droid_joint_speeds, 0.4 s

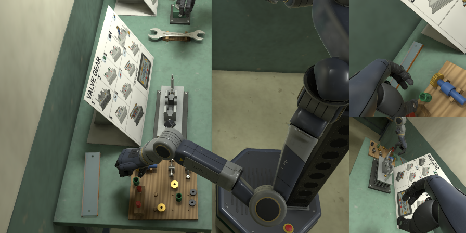R joints 77 55 -54 86 101 -98 -64, 431 -331 223, 12 27 -96, 37 88 29, 32, tips 15 24 124, 24 70 125, 6 70 125, -10 40 66, -21 39 59. L joints 56 55 -80 86 38 -61 11, 578 266 86, 4 15 -99, -97 26 0, 27, tips 15 -26 124, 24 -68 125, 6 -68 125, -10 -40 66, -21 -39 60. Torso joints 667. Base. Camera 417 814 1217, 3 -56 -83, -100 -5 0

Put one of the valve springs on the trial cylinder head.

[0.00, 0.00, 0.00, 0.00, 0.00, 0.00, 0.00, 0.67, 0.000, 0.000, 0.000, 0.000, 0.000, 0.000, 0.000, 0.000, 0.000, 0.000, 0.000, 0.000, 0.000, 0.000, 0.000, 0.03, -0.08, -0.03, -0.05, -0.04, 0.09, -0.04, 0.71, 0.000, 0.000, 0.000, 0.000, 0.000, 0.000, 0.000, 0.000, 0.000, 0.000, 0.000, 0.000, 0.000, 0.000, 0.000, 0.000, 0.000, 0.000, 0.000]
